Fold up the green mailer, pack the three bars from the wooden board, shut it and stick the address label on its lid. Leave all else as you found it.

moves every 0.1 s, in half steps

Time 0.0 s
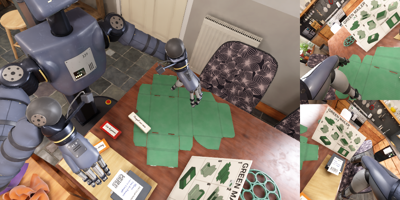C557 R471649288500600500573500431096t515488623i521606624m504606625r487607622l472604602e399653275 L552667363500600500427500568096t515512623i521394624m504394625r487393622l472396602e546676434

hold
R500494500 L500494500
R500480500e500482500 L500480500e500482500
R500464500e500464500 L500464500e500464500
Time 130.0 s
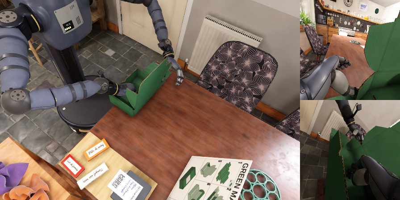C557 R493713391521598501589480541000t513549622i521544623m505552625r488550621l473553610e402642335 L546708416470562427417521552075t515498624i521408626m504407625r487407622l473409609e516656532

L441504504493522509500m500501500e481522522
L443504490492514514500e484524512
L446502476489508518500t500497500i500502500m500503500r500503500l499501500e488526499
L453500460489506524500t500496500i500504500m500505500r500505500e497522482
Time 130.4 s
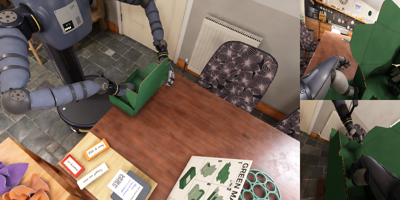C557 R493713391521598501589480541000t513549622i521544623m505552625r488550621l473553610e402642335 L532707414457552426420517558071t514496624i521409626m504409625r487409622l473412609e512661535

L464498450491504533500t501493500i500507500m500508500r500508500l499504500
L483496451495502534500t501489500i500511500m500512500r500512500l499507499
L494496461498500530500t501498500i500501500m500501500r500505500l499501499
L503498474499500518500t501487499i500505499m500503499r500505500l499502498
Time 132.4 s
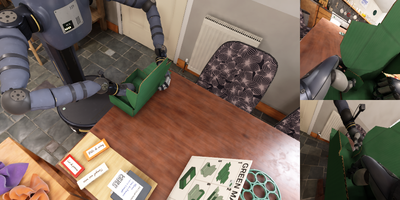C557 R493713391521598501589480541000t513549622i521544623m505552625r488550621l473553610e402642335 L527704404446538425419501559026t515472623i521431625m504431624r488433622l473432609e515662526

Lt500497500i500501500m500501500r500501500l500501500
Li500501500m500501500r500501500
Lt500496500i500501500m500501500r500501500l500501500
Li500502500m500502500r500502500l500502500
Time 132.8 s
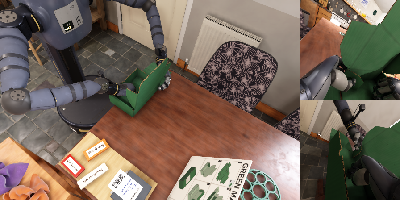C557 R493713391521598501589480541000t513549622i521544623m505552625r488550621l473553610e402642335 L527704404446538425419501559024t515471624i521432625m504432624r488435622l473433609e515662526

Lt500496499
Lt500496499i500502500m500502500r500502500l500502500
Lt500496499r500502500
Lt500496499i500501500m500501500l499501500
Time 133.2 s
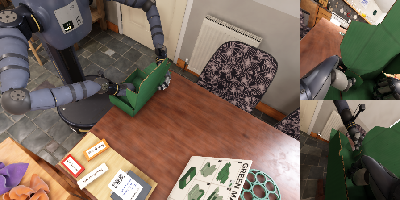C557 R493713391521598501589480541000t513549622i521544623m505552625r488550621l473553610e402642335 L527704404446538425419501559020t515469623i521435625m504434624r488437622l473435609e515662526

Li500501500m500501500l499501500
Li500501500m500501500l500501500
Ll500501500
Lt500497500i500501500m500501500r500501500l500501500
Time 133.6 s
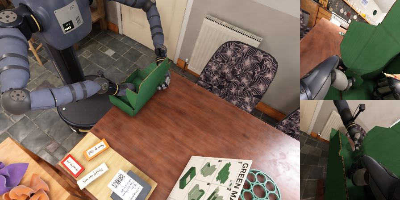C557 R493713391521598501589480541000t513549622i521544623m505552625r488550621l473553610e402642335 L527704404446538425419501559018t515468623i521436625m504435624r488438622l473436609e515662526

Lt500496500
Li500501500m500501500r500501500l500501500
Lt500496499i500501500m500501500r500501500l500502500
Lt500496499i500502500m500502500r500502500
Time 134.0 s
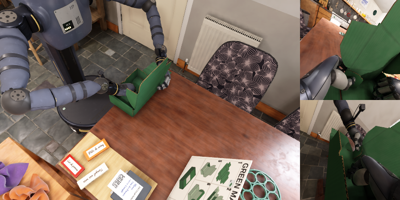C557 R493713391521598501589480541000t513549622i521544623m505552625r488550621l473553610e402642335 L527704404446538425419501559015t515467623i521437625m504436624r488439621l472438609e515662526

hold
Lt500496499l500501500
Lt500495499i500502499m500502500r500501500
Lt501493498i500503499l500501500
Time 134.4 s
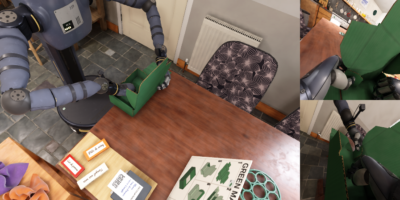C557 R493713391521598501589480541000t513549622i521544623m505552625r488550621l473553610e402642335 L527704404446538425419501559011t515465623i521438624m504439624r488440622l473439609e515662526

Lt501493498i500504499m500502500r500501500l500501500
Lt501493498i500504499r500502500
L503504497t500493498i500505499m500502499l500501500
L503504497t500493498i500506498m500503499
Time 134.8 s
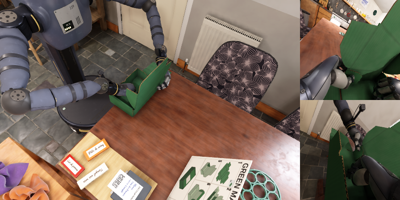C557 R493713391521598501589480541000t513549622i521544623m505551625r488550621l473553610e402642335 L527704404446538425419501559005t516460622i521439624m504440624r487441622l473440609e515662526

Lt500493498i500507498m500504499r500503499l500501500
Lt500493498i500508498m500504499r500504499l500501500
Lt500495498i500506498r500503499
Lt500498499i500502499m500501499r500501500
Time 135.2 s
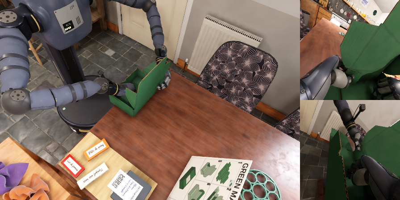C557 R493713391521598501589480541000t513549622i521544623m505551625r488550621l473553610e402642335 L528704404446538425419501559003t516459622i521441624m504441624r487443622l473441609e515662526

Lt500499500i500499500m500499500r500499500
L499504502t500501500i500498500m500498500r500498500l500498500
L496504507t500500499i500499500m500499500r500499500l500499500
L495504511t500501500i500499500m500499500r500499500l500497500
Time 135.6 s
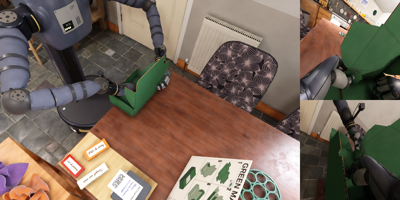C557 R493713391521598501589480541000t513549622i521544623m505552625r488550621l473553610e402642335 L526704405446538425419501559008t515461622i521437625m504437625r487438623l473439609e515662527

L494506515t500502500i500499500m500499500r501499499l500497500
L496506520t500516501i500488500m500491499r500490499l499485500
L499506525501500502500t500512502i499495500m500497499r501495498l500492500
L507506533t500520501i499489499m500492498r501492498l500489500
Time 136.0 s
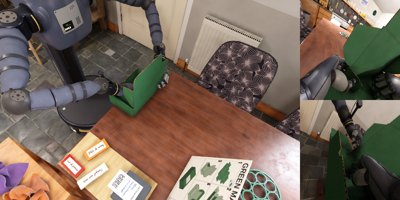C557 R493713391521598502589480541000t513549622i521544623m505552625r488550621l473553610e402642335 L525704409446538425419501559032t515473624i521426625m504426626r487426622l472428609e514661531

L517506536t500508501m500497499r501495498l500496500
L527508545t500512501i499486499m501490498r501490497l501491500
L536504550t500504500i500491499m501495498r500495500l500494500
L548492557501500498500t500511500i500489500m500490500r500491501l500488500
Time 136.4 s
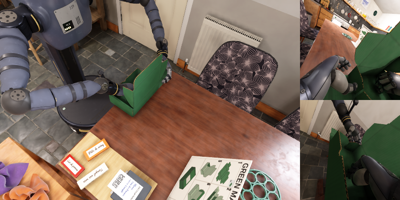C557 R493713391521598501589480541000t513549622i521544623m505551625r488550621l473553610e402642335 L531703420446538425419501559055t515485624i520412624m505417624r488417621l473419609e512659538

L557480564502498494500t500505500i501501501m500499501r499499501l500493500
L543476566505494483500t500511500i501496501m499493501r499492500l500492498
L522480562509490467500t500504500i500502501m500499501r500497500l500497499
L504486553512488458500t500506500i500499500m500496500r500495500l500495499
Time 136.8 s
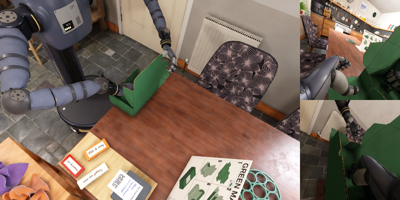C557 R493713391521598501589480541000t513549622i521544623m505552625r488550621l473553610e402642335 L538698435458550424417513555069t515494624i521410626m504411625r488411621l472409608e508651549

L492490543513488454500t500502500i500501500m500499500r500499500l500498500
L484494533513488454500
L480496527514488452500r500501500l500502501
L474496520514488452500t500495500i500502500m500502500e459512536
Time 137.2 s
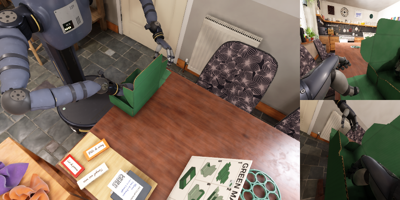C557 R493713391521598501589480541000t513549622i521544623m505551625r488550621l473553610e402642335 L534697443487568428422538550071t515496624i521410625m504410625r487410621l473409608e499650560

L469494514514490452500t500498500r500502500l500502501e470504525
L466492503514492452500t501492500i500504500m500502500
L459494497515492454500t500499500i500502500m500502500r500503500l500502500
L453496491515492454500t500494500i500503500m500502500l500502500
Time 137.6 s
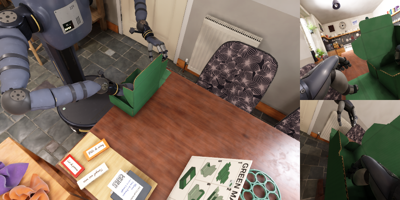C557 R493713391521598501589480541000t513549622i521544623m505552625r488550621l473553610e402642335 L526694444518574436436559550062t515491625i521414625m504413625r488413621l473411609e494651564

L448498487516492452500t500490500i500506500m500504500
L439510487511490453500t500493500i500504500m500503500
L434526492506484456500t500502500i500499500m500499500r500499500l500498500
L430546499497478466500t500512500i500493500m500495500r500497500l500499500
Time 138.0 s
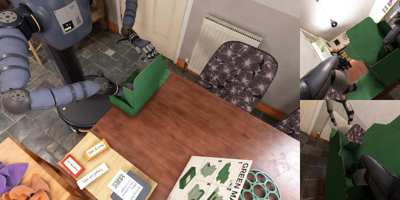C557 R493713391521598501589480541000t513549622i521544623m505551625r488550621l473553610e402642335 L513696444549567444454575548055t515486625i521416626m504415625r488413621l473410609e487665562

L430560503488476476500e410602481
L454546501489484487500i500496500l500498499
Lr500499500l500498500
L505508495l500498500
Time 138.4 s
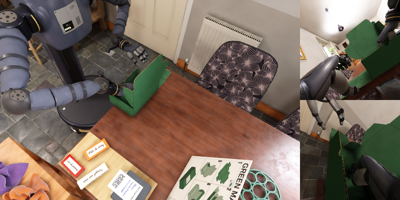C557 R493713391521598501589480541000t513549622i521544623m505552625r488550621l473553610e402642335 L505703445561558446457581539069t515495625i521411626m504411625r487411621l473409608e474679559

hold
L505508497
L505528495498500499500
L508552494497500497500
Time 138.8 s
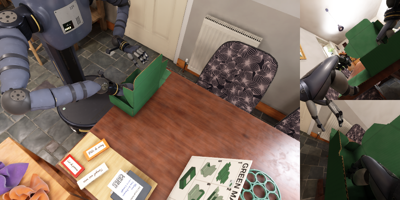C557 R493713391521598501589480541000t513549622i521544623m505552625r488550621l473553610e402642335 L505707444561557445457582538069t515495625i521411626m504411625r487411621l473410609e474680559

L518558487495500495500
L531550478495500495500
L544530469
L550508464498502499500t500504500i500496500m500496500r500496500l499495498
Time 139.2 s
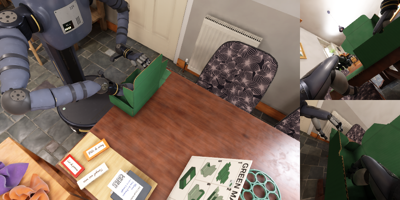C557 R493713391521598501589480541000t513549622i521544623m505552625r488550621l473553610e402642335 L512714440563553443461585536069t515495625i521411626m504411625r487410621l473410609e473686553

L539480474500504500500t500505500i500495500m500495500r500495500
L521460485502510501500t500504500i500497500m500497500
L511452491503514503500t500510500i500491500m500491500r500491500l500493497
L513454491505518504500t500504500i500496500m500496500r500496500l499494498
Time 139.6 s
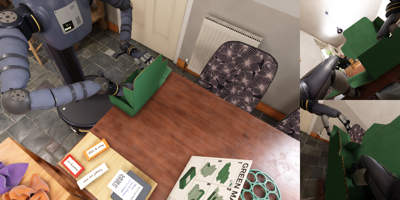C557 R493713391521598501589480541000t513549622i521544623m505552625r488550621l473553610e402642335 L515706437557555439463584540091t516508624i521402626m504403625r487402622l473405607e478683554

L513456489507528506500t499509498i500490499m500489500r500493500l500493497
L514454487510540509500t498505498i500493498m500492500r500494500l499492496e566416525
L511454482516548509500r500494500
L508458479519550507500r500496500
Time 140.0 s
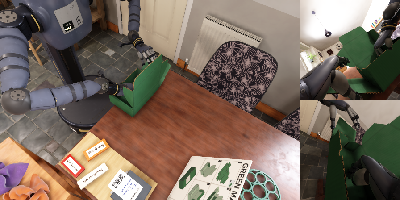C557 R493713391521598501589480541000t513549622i521544623m505552625r488550621l473553610e402642335 L515696434534563431473578557096t516517621i521394624m504394625r487395622l472396602e490667558

L503462474519550507500t497496501
L501468469521550508500t498496501
L500470465519550505500t497495501
L498470462518552503500t497495501
